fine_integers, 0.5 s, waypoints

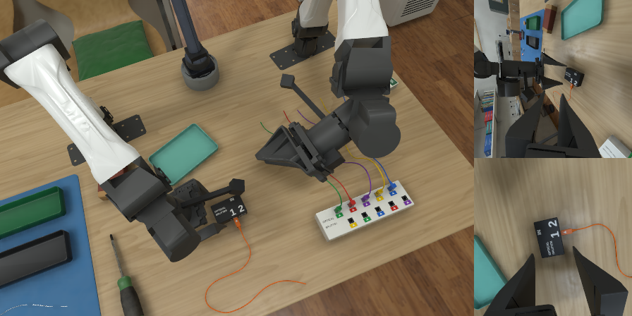R 384 -136 42, 2 29 -96, 100 -8 0, 68. L 370 -11 156, -2 -85 -52, 11 51 -85, 28. Camera 599 -151 687, -42 15 -89, 46 88 -7
38411,-13619,4216,-21515,-19837,-3107,6800,36991,-1100,15600,1624,27055,-15249,2837

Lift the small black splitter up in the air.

38351,-13495,1506,-21341,-20013,-3253,3472,36993,-1099,15602,1626,27064,-15232,2837
